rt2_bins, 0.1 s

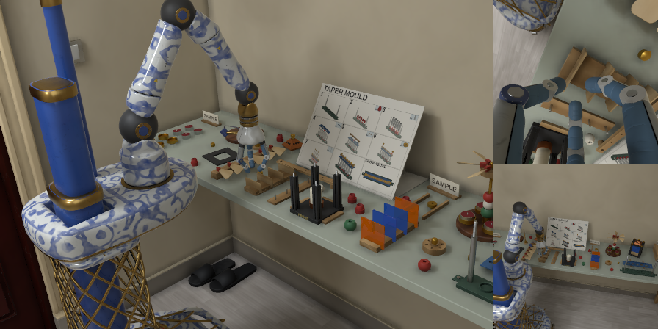R 392 -96 90, 0 0 -100, 100 0 0, 28, tips 0 -22 146, 19 11 147, -19 11 146. Base. Camera -662 -1449 891, 55 72 -42, 77 -63 -8

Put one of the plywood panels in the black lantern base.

0 128 128 123 128 128 128 205 128 128 128 128 128 128 128 128 128 128 128 128
